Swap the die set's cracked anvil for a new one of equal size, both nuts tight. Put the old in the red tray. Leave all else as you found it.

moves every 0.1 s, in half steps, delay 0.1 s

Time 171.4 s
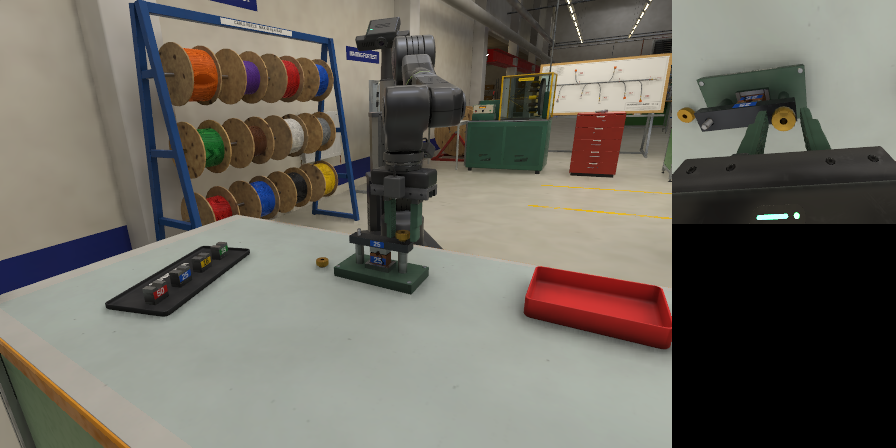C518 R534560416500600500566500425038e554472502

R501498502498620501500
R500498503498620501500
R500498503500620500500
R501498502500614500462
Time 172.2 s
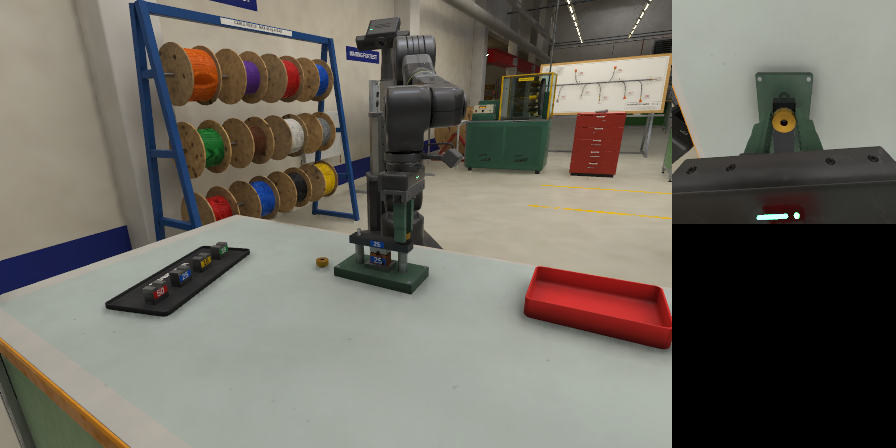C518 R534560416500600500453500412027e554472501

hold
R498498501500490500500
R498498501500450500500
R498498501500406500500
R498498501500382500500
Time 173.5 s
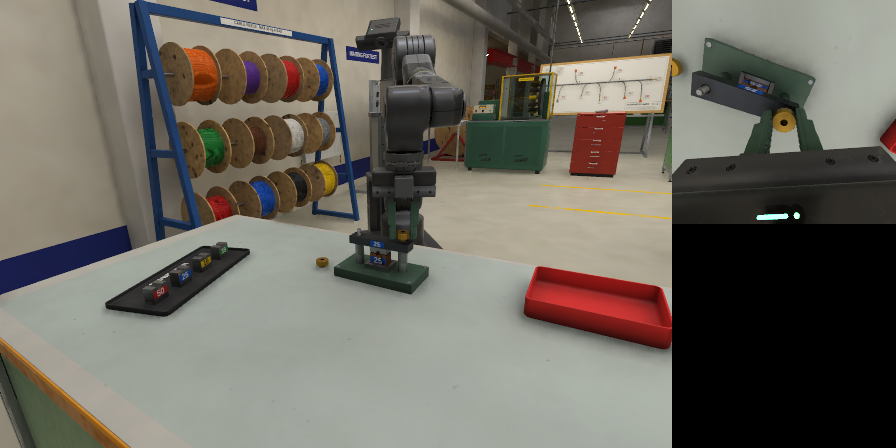C518 R534559416500600500600500508027e554472502

R502498499499378498500
R502498499499378498500
R502498499500376500500
R502498499500376500500
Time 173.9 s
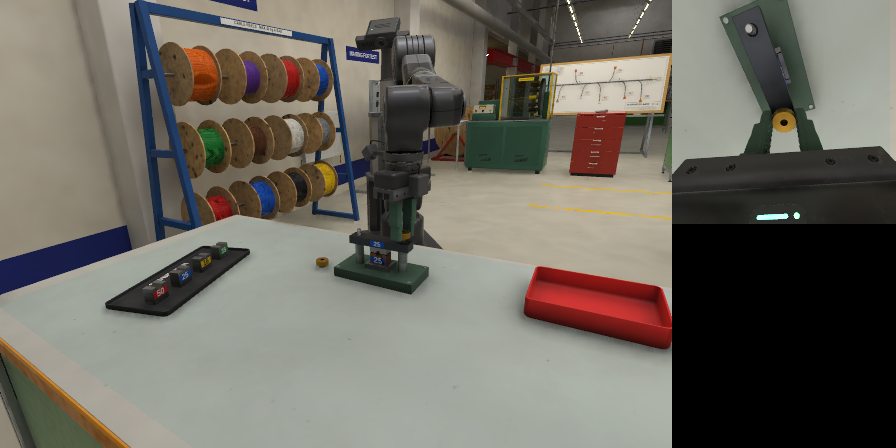C518 R534559416499600500556500583027e554472502

R502496499502378499500
R503496500502378499500
R503494500499376498500
R503494500499376498500
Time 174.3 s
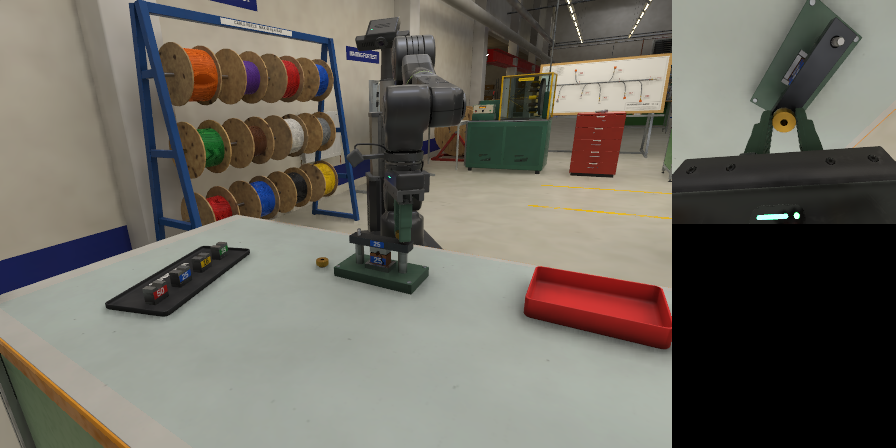C518 R534559416500600500470500595027e554472502

R503492500500378500500
R503492500500378500500
R503490500500386500500
R502492503500428500500
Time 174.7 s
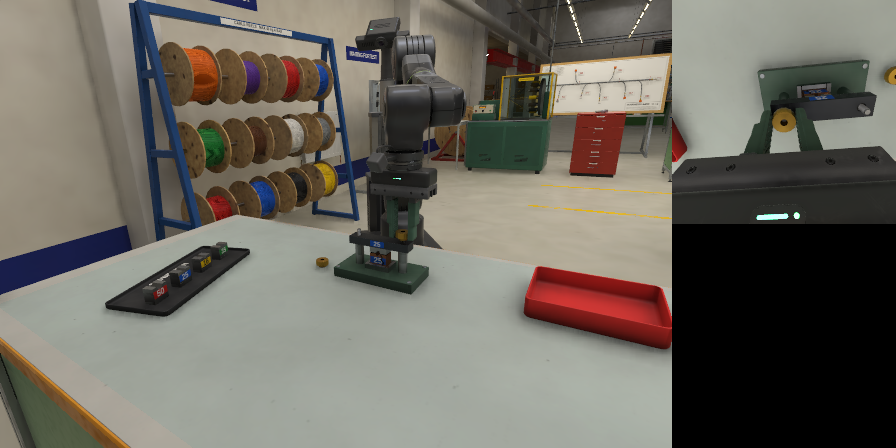C518 R534558416499600500407499537027e554472502

R502498503500474500500
hold
R501498502
R501496502
R501486502499504498500
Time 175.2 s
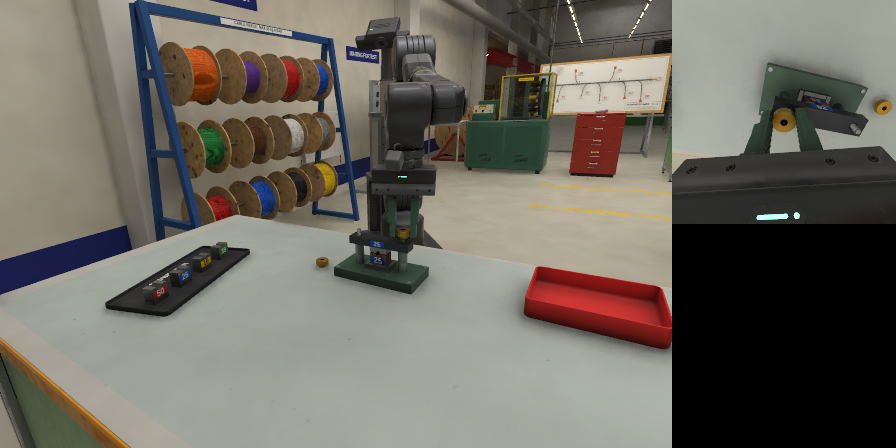C518 R534558416499600500404499527027e554472502

R503476500499510498500
R519476485500520500500
R537484466500526500500
R558504447500530500500
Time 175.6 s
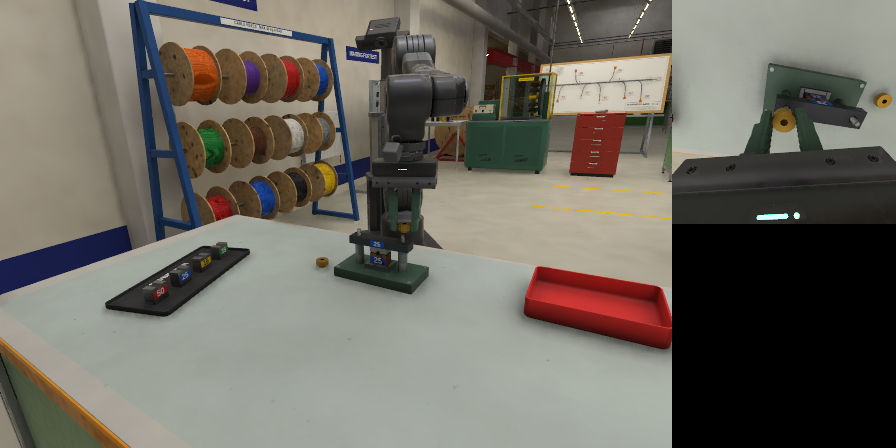C518 R537554413500600500407500537027e556473500

R568528437500530500500
R556564449500530500500
R534592469500530500500
R514594489499530498500
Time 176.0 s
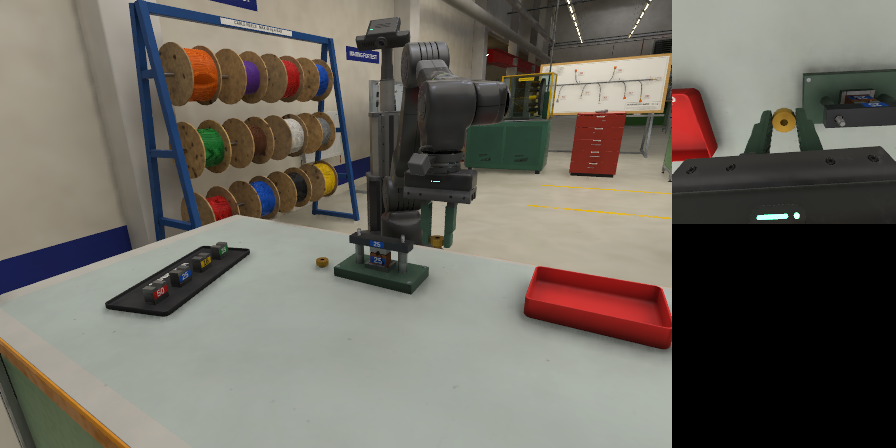C518 R549564402500600501417499556027e560480489

R506580498499528498500
R501556502498522501500
R500536503498514501500
R500516503500508500500
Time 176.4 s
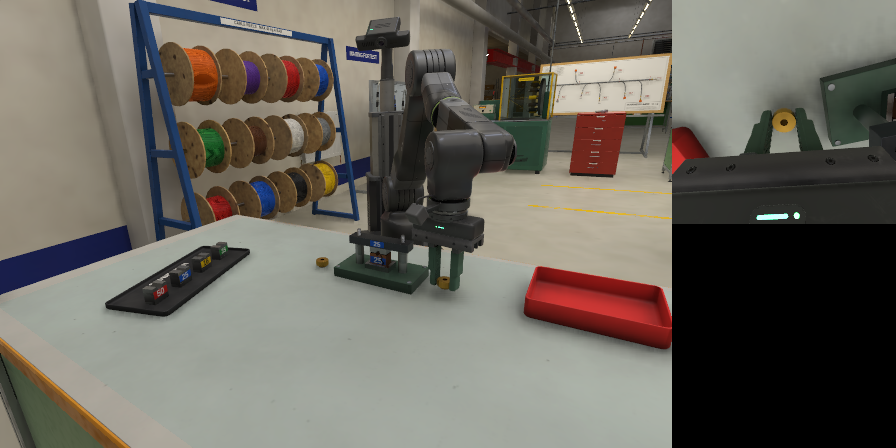C518 R550580401500600500429500571027e561483485

R500506503500502500517
R500500500500500500500
hold
hold
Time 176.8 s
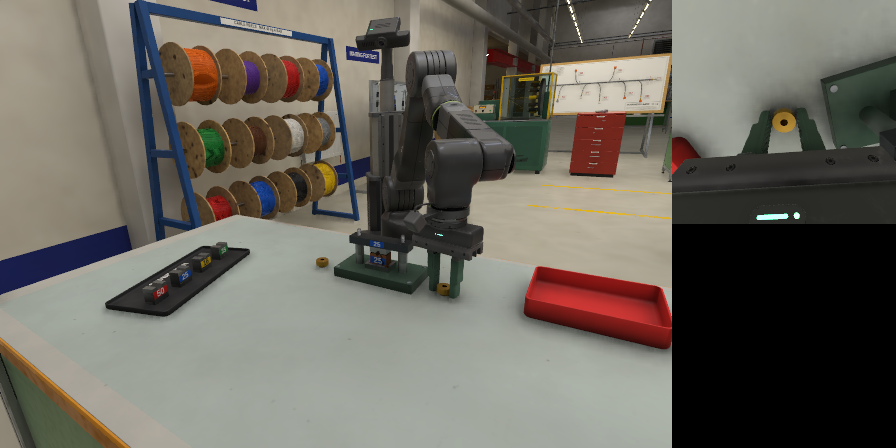C518 R550581401500600500431500572044e561483484

hold
hold
R500480503500510500500
R500460503497522500500
R498438504486538501500
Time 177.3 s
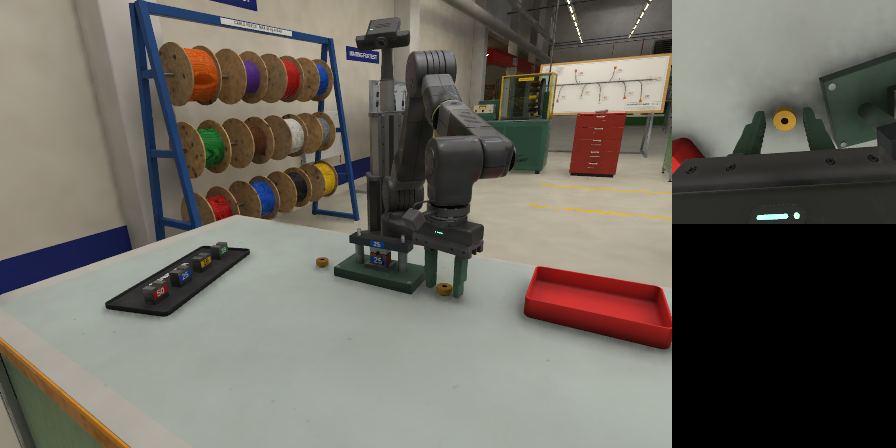C518 R550577401500600500437500577044e561482486

R496424505472552504500
R491418512460560503500
R483420518454562500500
R469428529467562493500
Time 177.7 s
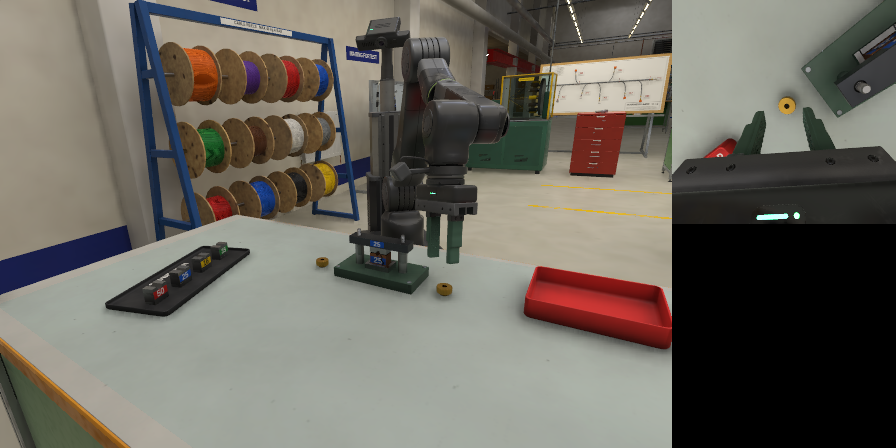C518 R548561403494596474473523594044e560471504

R457442536485562487500
R447464543494562482500
R441482551501560482500
R437496556520560480500
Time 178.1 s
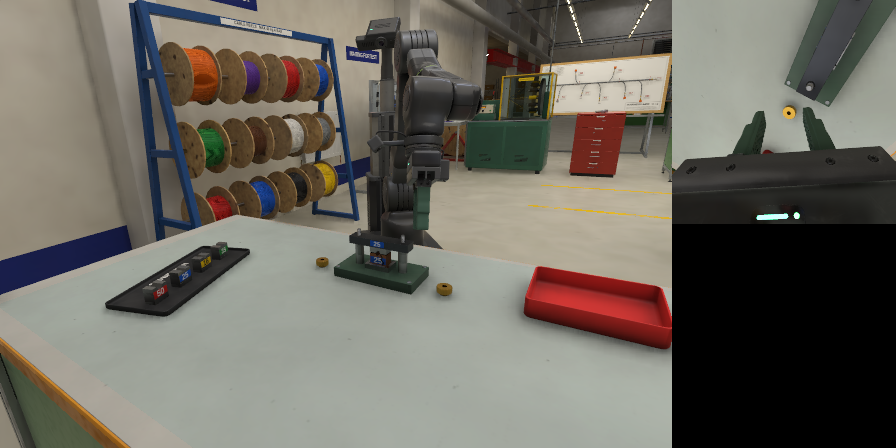C518 R537552412492595471521530593044e557467515

R439506555536558477500
R446524547538546481500
R455540540533530487500
R474546525519514495500
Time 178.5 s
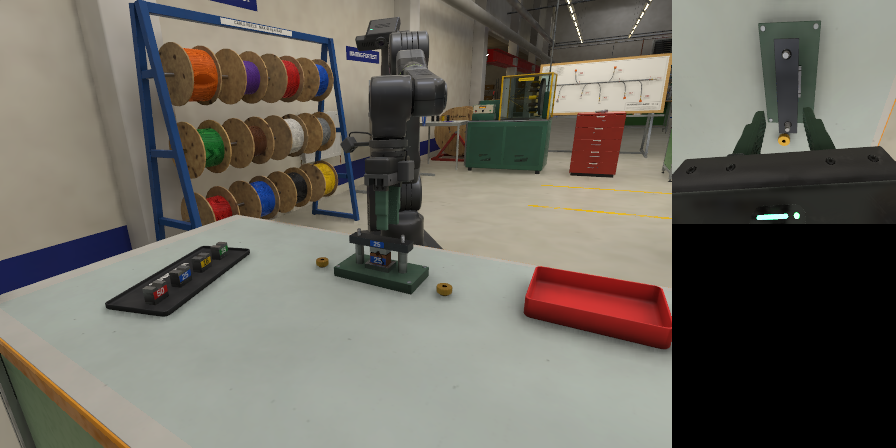C518 R525557421500600497554503584044e552470507

R493544511507504499500
R501536504
R501526502500500500460
R501512502500500500460
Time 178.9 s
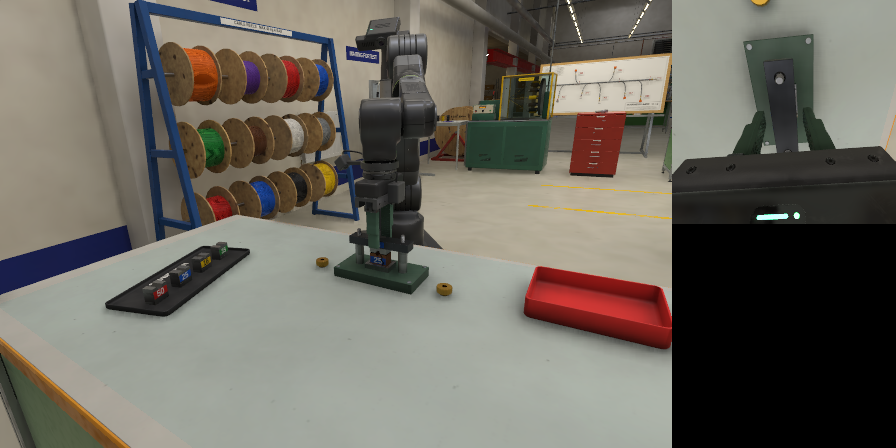C518 R524565422500600500556500583044e551471504

R501502502500500500460
hold
R500498503498500501472
hold
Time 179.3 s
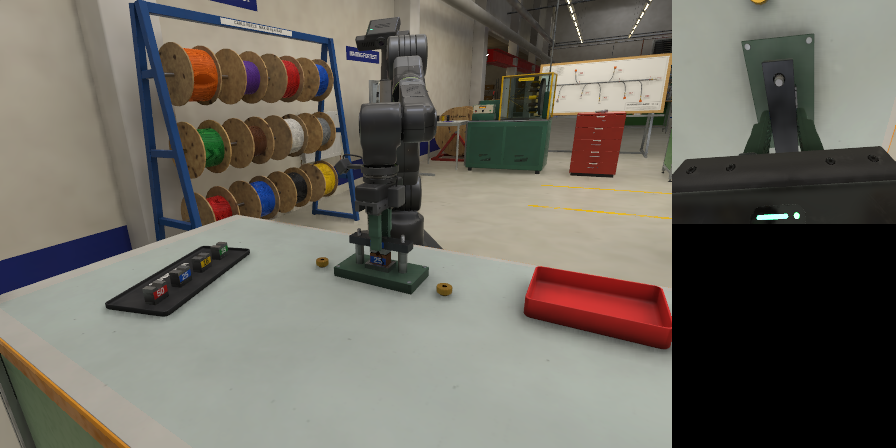C518 R524566423500600500556500583028e551471504

hold
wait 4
R501484502
R501468502
R501448502
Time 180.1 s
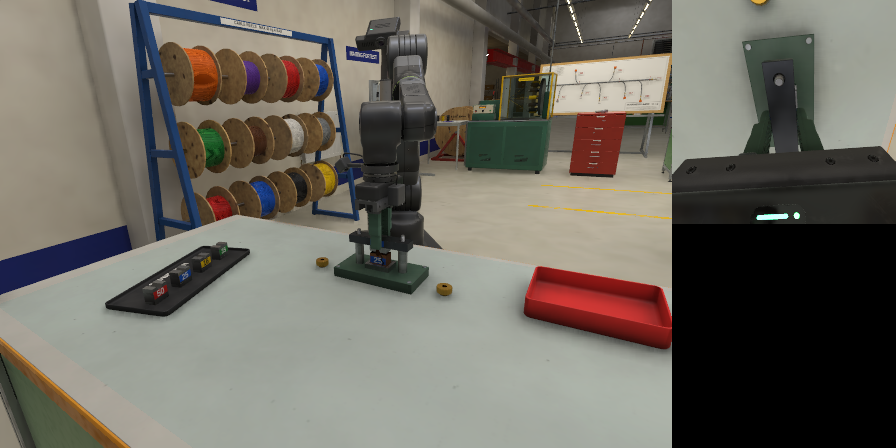C518 R524563423500600500556500583028e551471505

R503438508
R524448534
R545468564
R557498583
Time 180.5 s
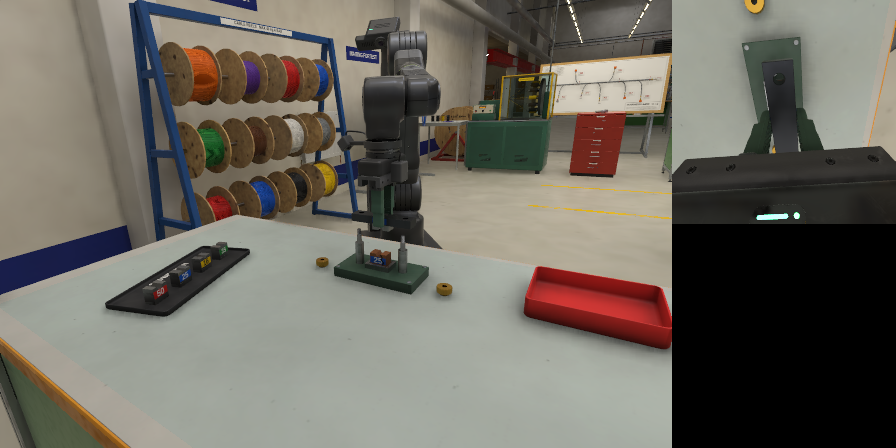C518 R529554429499600500556500583028e553467515

R555528581
R542564561
R525586536
R511584517
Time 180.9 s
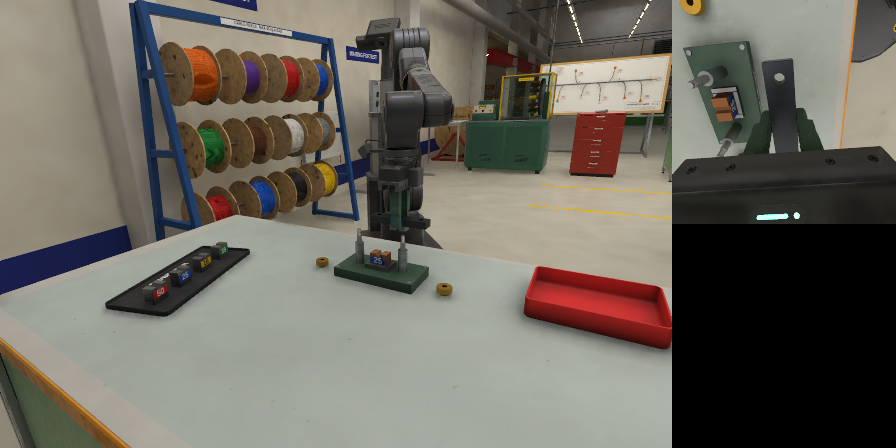C518 R538566442499600500556501583028e556465522

R503568508
R501546504
R501528504
R501510502
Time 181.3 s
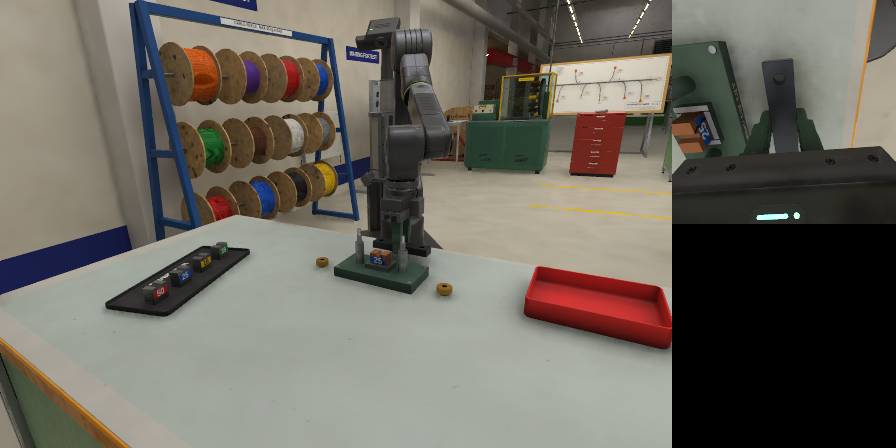C518 R538578443500600500556500583028e556466517

R501506502500500500516
hold
hold
hold
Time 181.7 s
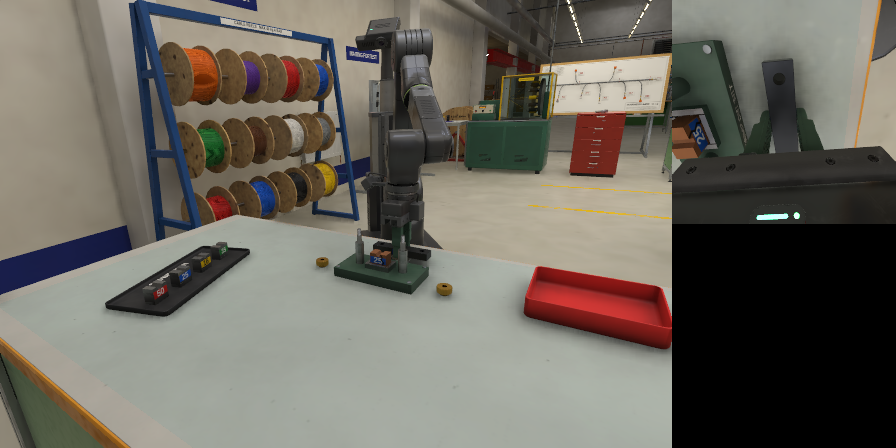C518 R538579443500600500556500583042e556466516

hold
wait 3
R501482502
R500462500500502500500
R498452501498510501500
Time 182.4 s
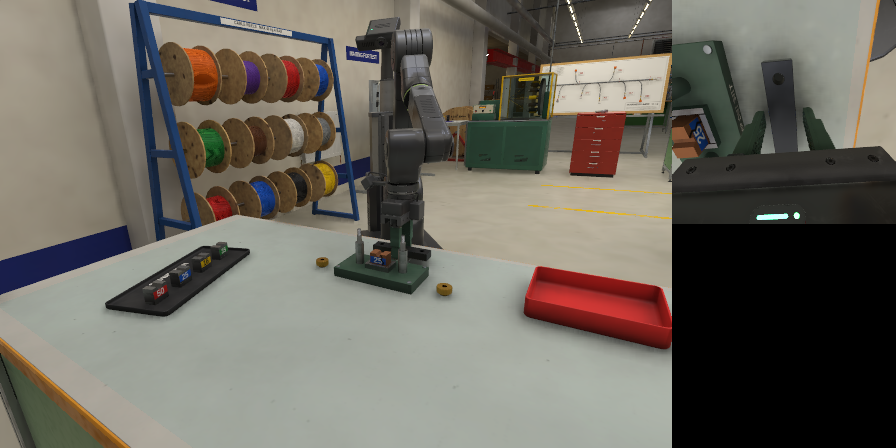C518 R538577443500600500556500583044e556466518

R497454500496520501500
R496456495491544505500
R493458488486570505500
R487466480481586505500
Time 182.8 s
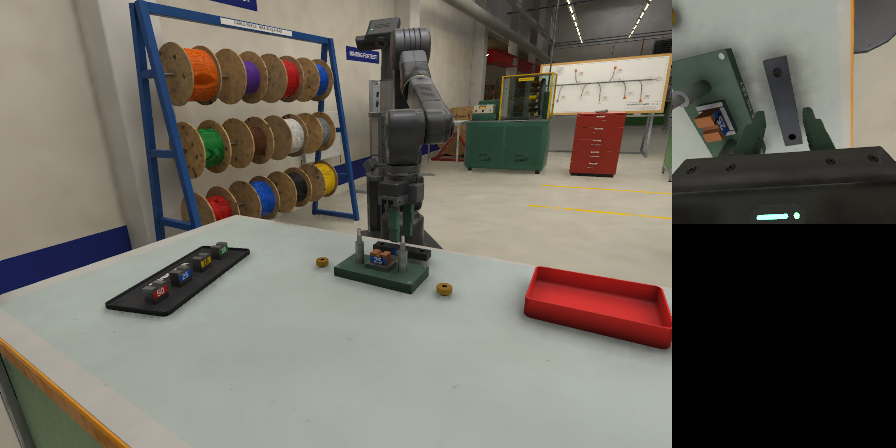C518 R537567442497600496574505567044e556464525

R480474475477592503500
R477484470473594501500
R476492466470594498500
R476498466469590493500
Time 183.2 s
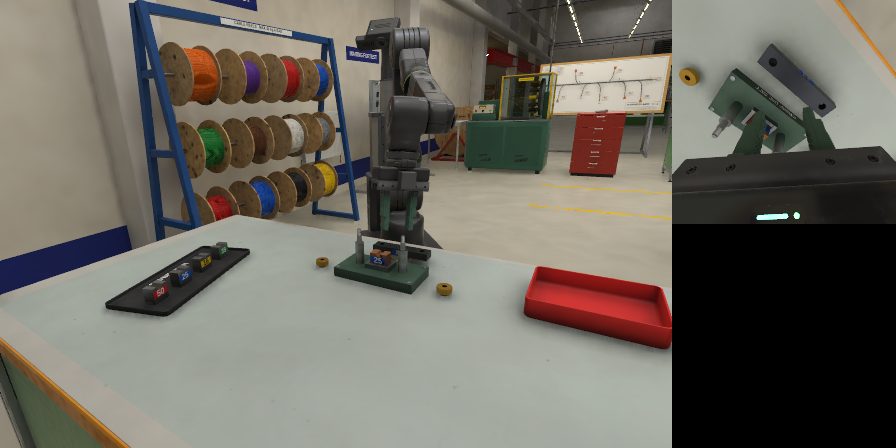C518 R533562436488598483599512503044e556463527

R476500466471584492500
R478502472477566493500
R483504478484542495500
R491502489492520496500
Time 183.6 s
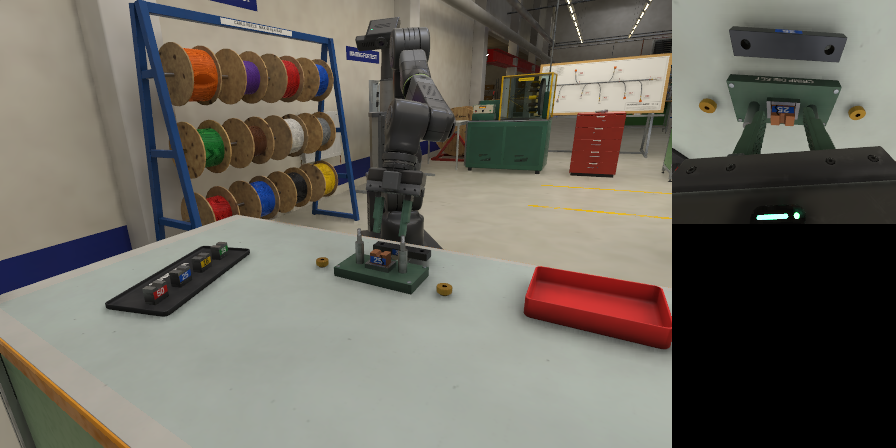C518 R528563429481594473586502449044e556464524

hold
hold
R501498502498500501500
hold
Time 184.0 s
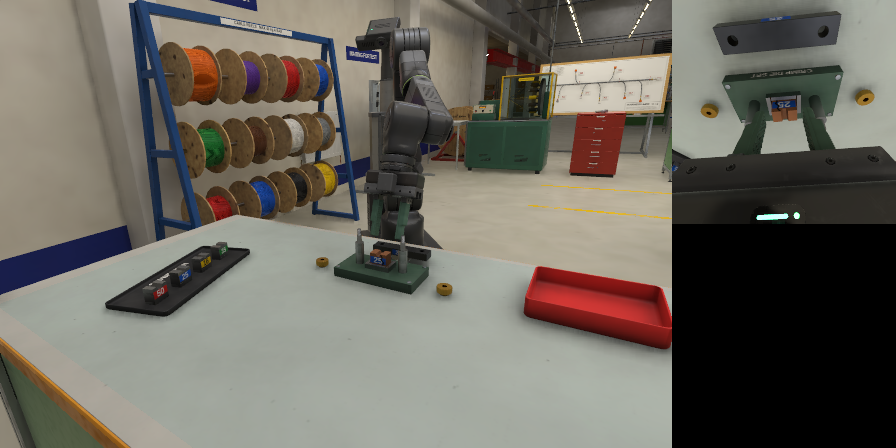C518 R528563428481594472583500445044e556464524

hold
R489504486
R479512473
R479528473
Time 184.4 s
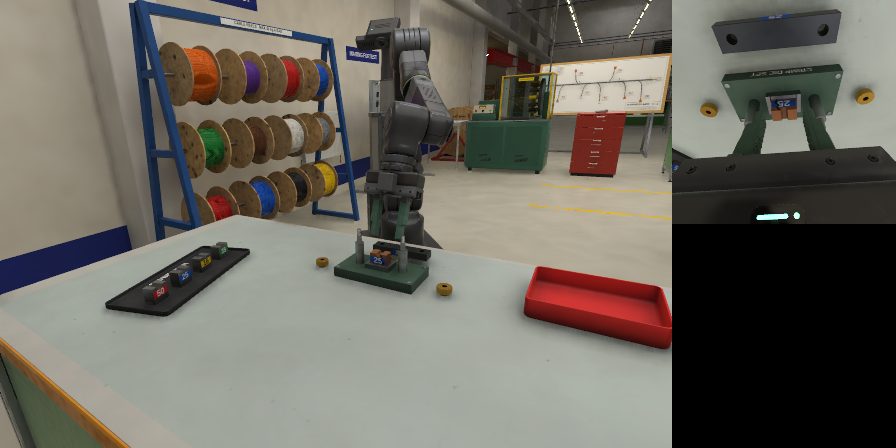C518 R526564426481594471583500445044e555465520

R487538483
R494536492500500500500
R499526498
R501512502
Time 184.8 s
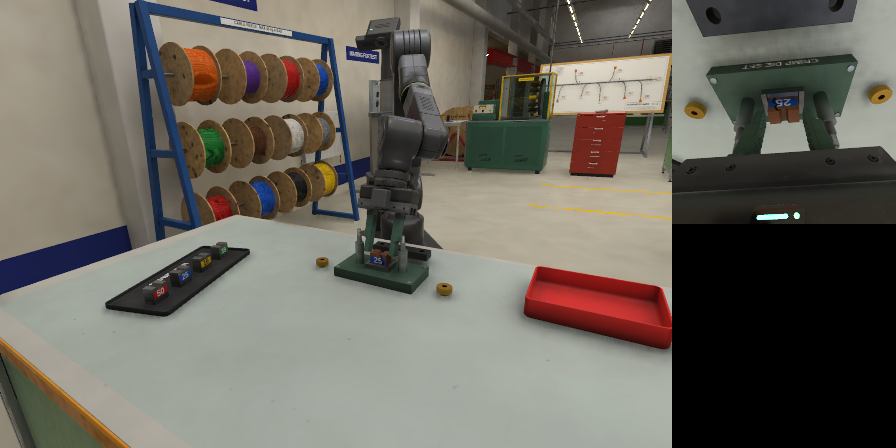C518 R524571422481594472583500445044e555467514

hold
hold
R501500502500500500460
R501500502500500500460
R500498503500500500460
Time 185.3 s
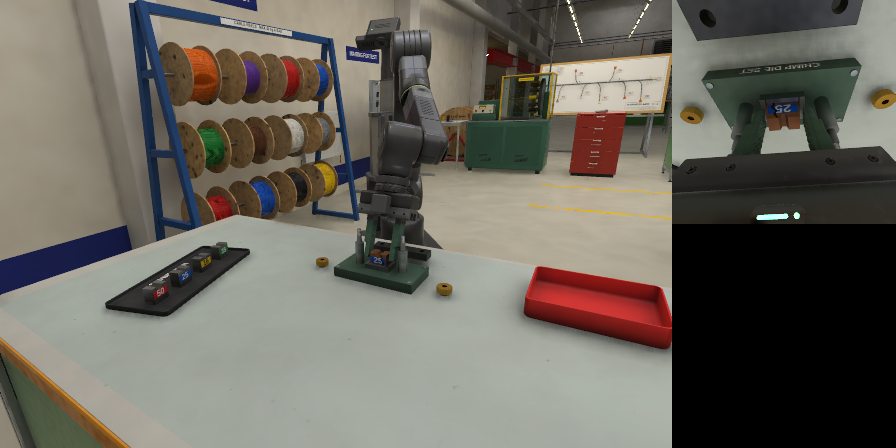C518 R524572422481594472583501445044e555467514

R500498503
hold
hold
R501498502500500500490
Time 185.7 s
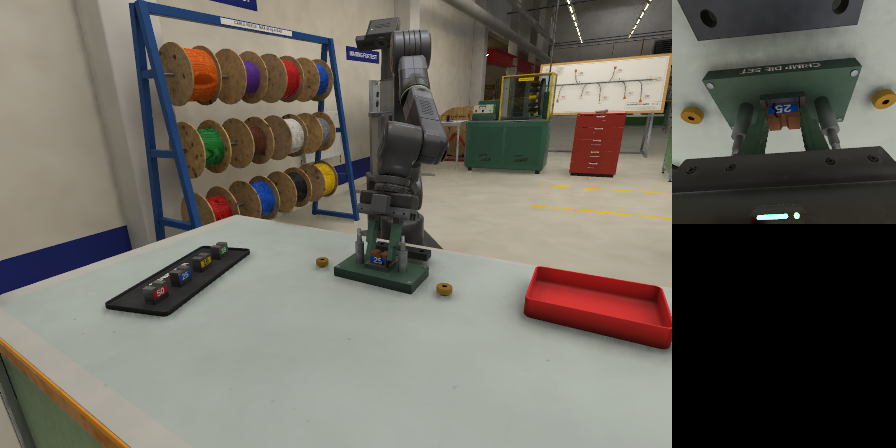C518 R524572422481594472583500445036e555467514

R501498502500500500490
R501498502500500500490
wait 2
R500482500
R500462500
R500436503
R504418502
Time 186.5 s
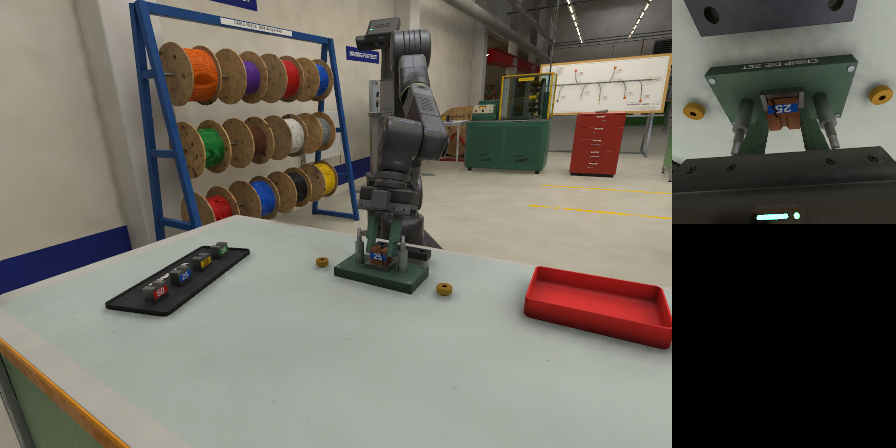C518 R524567422481594472583500445036e555466517

R524406492500498500500
R547408479500494500500
R574430465501490502500
R595456456501486502500
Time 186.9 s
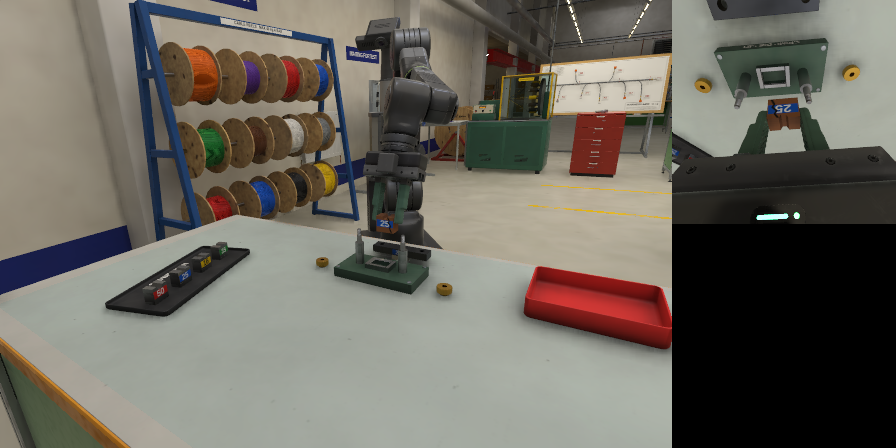C518 R531548419482594472585501447036e557465521

R607478452500484500500
R609488451499482498500
R609494451500480497500
R609498451500480497500
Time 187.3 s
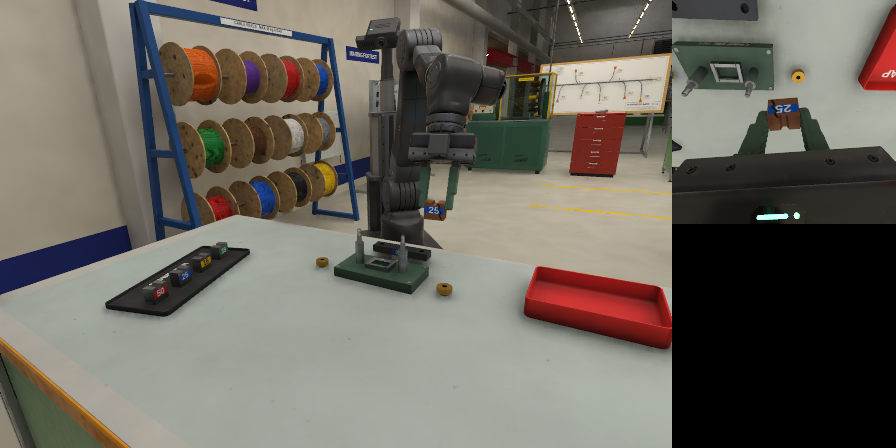C518 R554544409485594470591501458036e563467514

R609500451499482498500
R609500451499482498500
R609506451499482498500
R607514452498482497500
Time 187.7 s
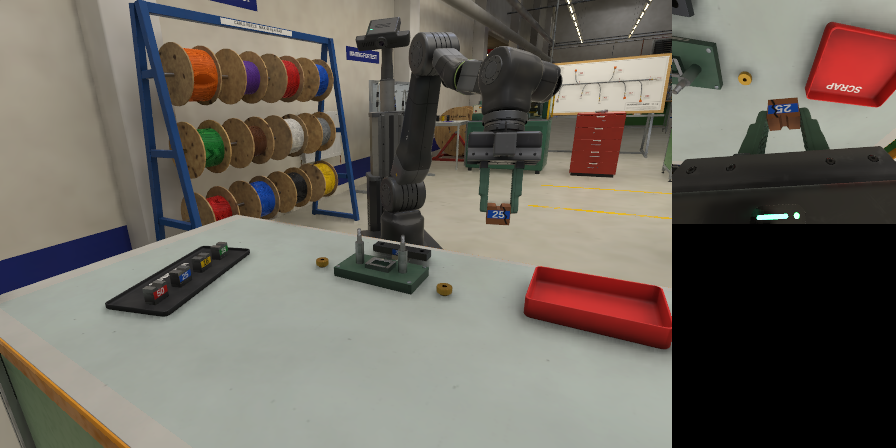C518 R578544398490595469596501471036e572472504

R600532456498480497500
R586548461499480498500
R562562472497482500500
R538564483498484501500
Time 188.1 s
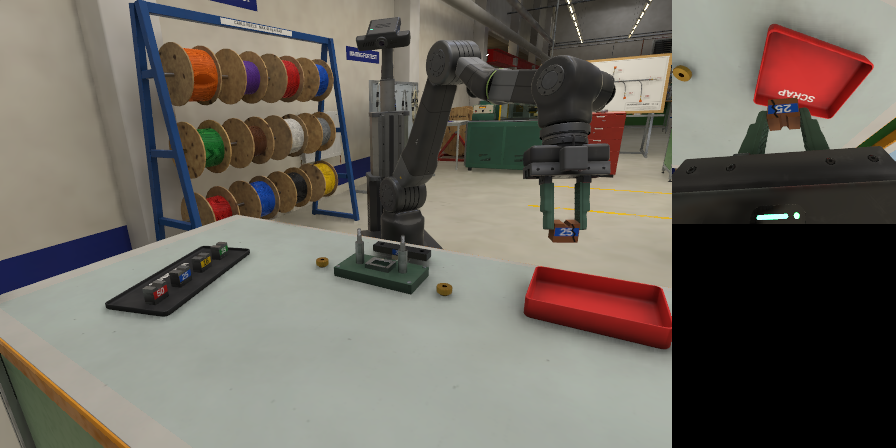C518 R598553389495594467599500485036e581479495

R515550493498488501500
R503534500500492500500
R498514504
hold
